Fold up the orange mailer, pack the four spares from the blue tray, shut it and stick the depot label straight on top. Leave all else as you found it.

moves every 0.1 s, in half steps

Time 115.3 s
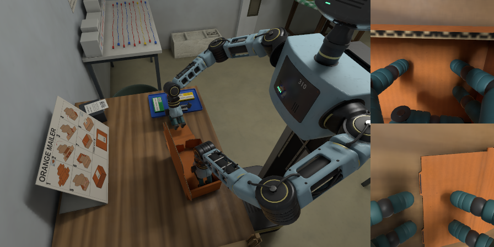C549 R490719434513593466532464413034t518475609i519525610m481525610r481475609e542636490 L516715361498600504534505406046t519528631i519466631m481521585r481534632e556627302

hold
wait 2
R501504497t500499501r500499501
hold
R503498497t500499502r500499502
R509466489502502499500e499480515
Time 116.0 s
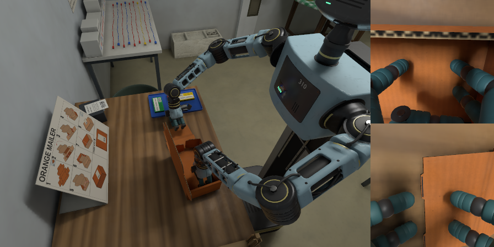C549 R490720434512593467532465412033t518476609i519525610m481525610r481476609e542637489 L516715361498600504534505406046t519528631i519466631m481521585r481534632e556627302

R516430478504502501500r500499502e501464527
R526402458507502502500r500499500
R536398437512500504500r500500499
R546412411516500505500t500500499
R550434392519500506500
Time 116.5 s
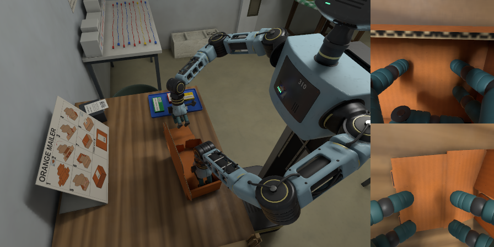C549 R495705425510596472532470410034t518475610i519525610m481525610r481475610e542630492 L516715361498600504534505406046t519528631i519466631m481521585r481534632e556627302

R557462380518500504500
R557492380516500505500
R545526402
R533556428
R523566444496500499500e492532456
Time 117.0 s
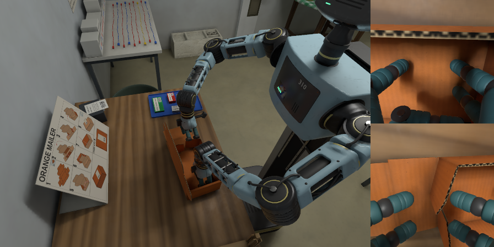C549 R505704405507598482533481408034t518475609i519525610m481525610r481475609e536634481 L516715361498600504534505406046t519528631i519466631m481521585r481534632e556627302

R521562444486500496500
R523542435474500492500
R527522423466500488500
R529506423465500489500
R530500433469500489500
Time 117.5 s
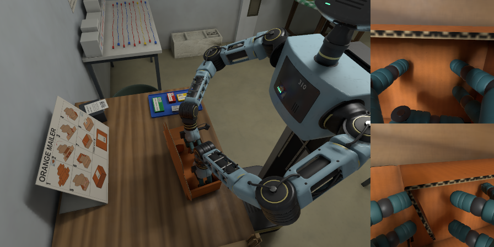C549 R510712392512594468531465412034t518475609i519525610m481525610r481475609e536640476 L516715361498600504534505406046t519528631i519466631m481521585r481534632e556627302

R535498446478500492500
R536498463
R530500477
R518500490498500501500
R491490511503500501500
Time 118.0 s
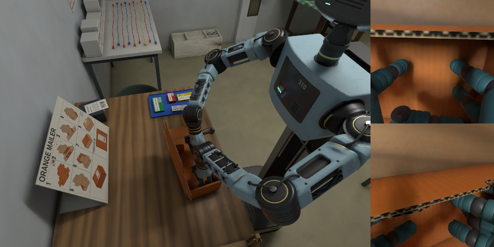C549 R516711385515590459530457415034t518475609i519525610m481525610r481475609e537642475 L516715361498600504534505406046t519528631i519466631m481521585r481534632e556627302

R468478532505500503500
R453454554509502503500
R446434573510500505500
R444428591509500503500
R441436606509500503500e507448559
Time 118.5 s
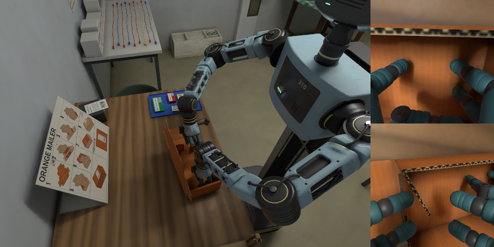C549 R508703395512592463531461413034t518475609i519525610m481525610r481475609e537637481 L516715361498600504534505406046t519528631i519466631m481521585r481534632e556627302

R440462622e516456560
R438488630e524466557
R441518632e527480548
R445542630
R453568619
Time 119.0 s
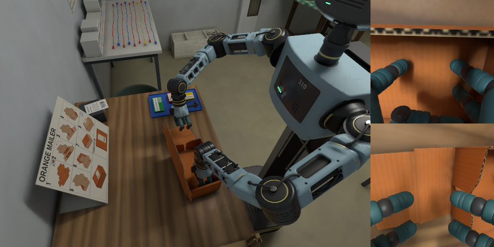C549 R496701420512593466531464412034t518475609i519525610m481525610r481475609e541631491 L516715361498600504534505406046t519528631i519466631m481521585r481534632e556627302

R462586601
R477584569
R487574538
R496562512
R500554500
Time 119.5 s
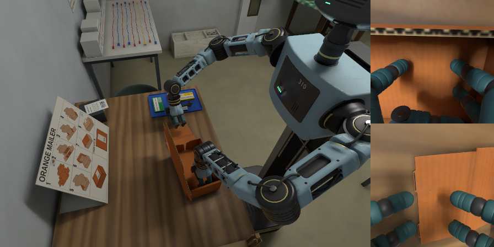C549 R491716433512593466531463412034t518475609i519525610m481525610r481475609e543635491 L516715361498600504534505406046t519528631i519466631m481521585r481534632e556627302

R501538496
hold
hold
hold
Rt500499501r500499501
Rt500499502
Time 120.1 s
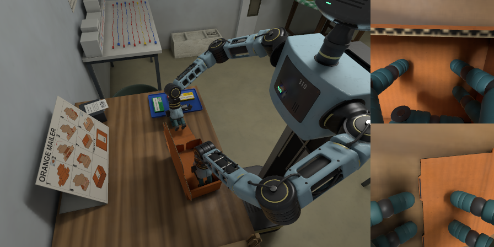C549 R491720433512593466531464412033t518476608i519525610m481525610r481476608e543637489 L516715361498600504534505406046t519528631i519466631m481521585r481534632e556627302

R503504495r500499502
R508500485492500496500t500498502
R512496473485500494500r500498502
R513480468485500494500t500498502
R510464473486500496500
R510446473488500496500
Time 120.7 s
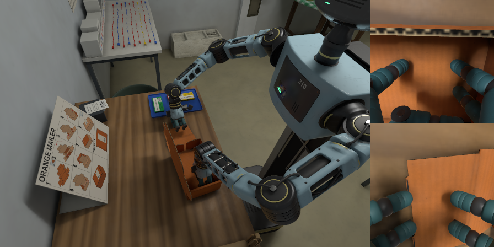C549 R492718430514591461531458414036t518473611i519525610m481525610r481475610e543637490 L516715361498600504534505406047t519529631i519466631m481521585r481534632e556627302

R511436469488500496500r500500499
R514430459488500496500t500502498e499478515
R516430453488500496500t500503498
R516438453490500495500t500503498
R514452459t500503498
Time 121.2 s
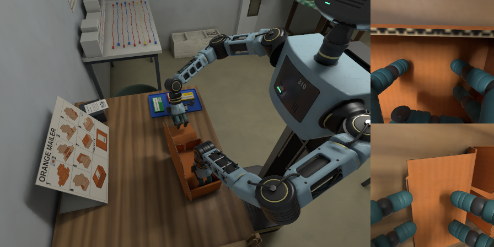C549 R494705424516587454530452418035t519474611i519525610m481525610r481475609e543633493 L516715361498600504534505406047t519529632i519466631m481521585r481534632e556627302

R501474496499500498500
R487498536505500503500t501502498
R479532562509500503500
R477562565511500503500
R485582543t500501500
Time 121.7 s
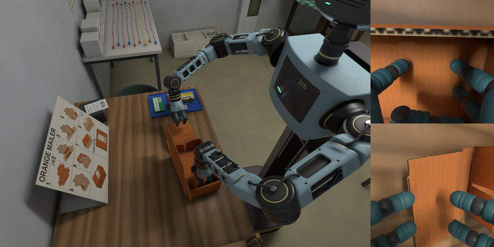C549 R492706430516589457530454417033t519476608i519525610m481525610r481475609e544633493 L516715361498600504534505406046t519528632i519466631m481521585r481534632e556627302

R494586515t499500501
R510560473501502502500t499499501
R521526442498502501500e494512483
R523478431
R522440434496500499500
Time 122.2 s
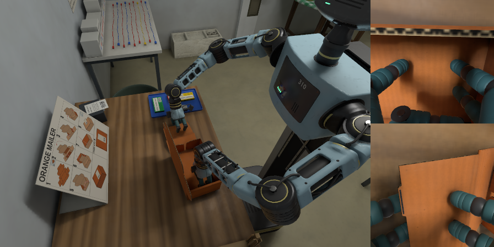C549 R494716426515589457530455416033t518475609i519525610m481525610r481475609e543637489 L516715361498600504534505406046t519528632i519466631m481521585r481534632e556627302

R519418439496500499500
R522410440493500498500
R524410433493500498500
R527416423
R530428414499498498500
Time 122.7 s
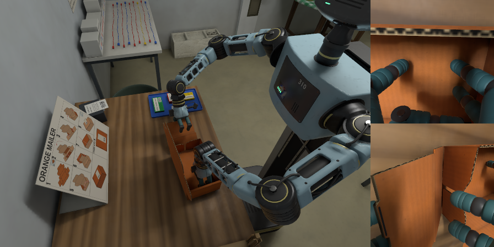C549 R498699413515587454529452417034t518475609i519525610m481525610r481475609e542633491 L516715361498600504534505406046t519528632i519466631m481521585r481534632e556627302

R532442407504498501500
R533458404509500501500e464492455
R531474409512500504500
R522484434509500503500
R513492462507500502500
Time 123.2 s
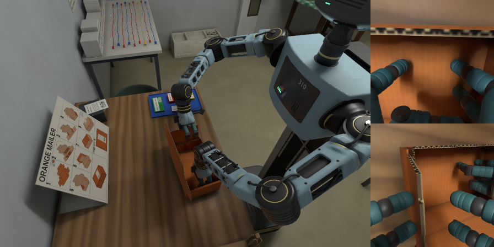C549 R504691396514590459530456415034t518475609i519525610m481525610r481475609e536632483 L516715361498600504534505406046t519528632i519466631m481521585r481534632e556627302

Rt500500501
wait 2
Rr500501500
hold
Rt501501499
R499502496
hold
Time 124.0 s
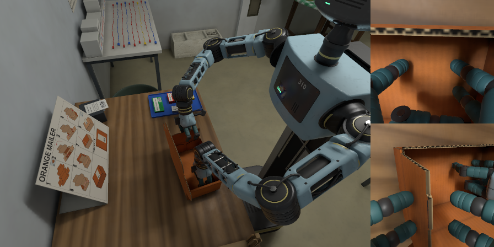C549 R505691395514591460530458415034t519475610i519525610m481525610r481475610e535631482 L516715361498600504534505406046t519528631i519466631m481521585r481534632e556627302

hold
hold
hold
R499478503505500503500t499490509i500512510m500512510r500487511
R497454509512500504500t498478521i500520521m500520521r500475523
R491436528517500507500t500475522r500476522
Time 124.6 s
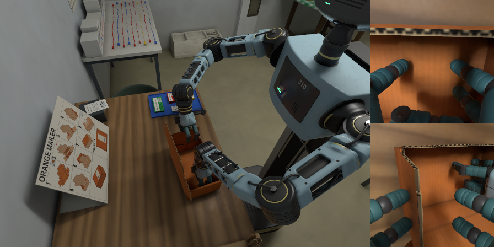C549 R504688395513592462531460414053t518465620i519534620m481535620r481464621e534630482 L516715361498600504534505406046t519528631i519466631m481521585r481534632e556627302

R482434554522500508500t501488514r500489511
R472442606519500506500t502499505i500504504m500504504r500499502
R465454653516500505500t501499500i500495501m500495501r500502500
R459478672514500504500t500509499i500481500m500480500r500517500
R457502666514500504500t499519497i500466495m500466495r500532496
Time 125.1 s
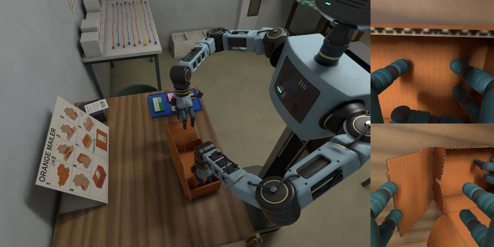C549 R500678412509596472532470410075t519451633i519542631m481543631r481453632e539623493 L516715361498600504534505406046t519528631i519466631m481521585r481534632e556627302

R455522650516500503500t499524496i500464491m500464491r500537493e541476552
R457538635513500502500t500494498i500517501m500517501r500489499
R460556619511500503500
R465574603r500474502
R474592574503500501500
